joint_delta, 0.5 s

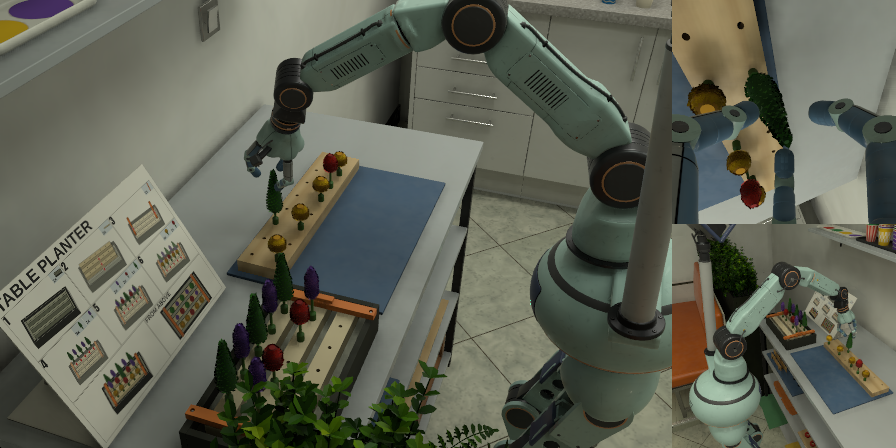R joints -7 38 79 -20 42 60, 656 32 163, 31 -18 -94, 72 -60 35, 46, tips 0 -31 146, 27 15 147, -26 16 147. Torso joints 309. Base. Camera 80 1215 981, 28 -76 -59, -94 -34 0

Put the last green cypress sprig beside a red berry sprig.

R499533516478457532501t500500500i499500500m500500500 B500500500
